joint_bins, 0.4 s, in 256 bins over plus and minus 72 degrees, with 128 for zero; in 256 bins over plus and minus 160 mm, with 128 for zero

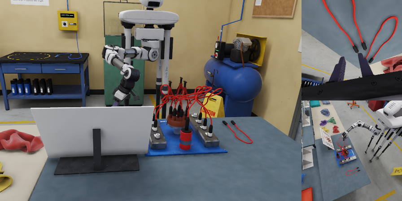R joints 56 96 -100 82 79 -100 -45, 769 -258 115, -17 -42 -89, 93 -36 -1, 32. Torso joints 675. Base. Camera 2011 -248 605, -93 14 -33, 14 99 4

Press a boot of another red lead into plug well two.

129 127 108 134 103 138 120 75 128 128 128 128
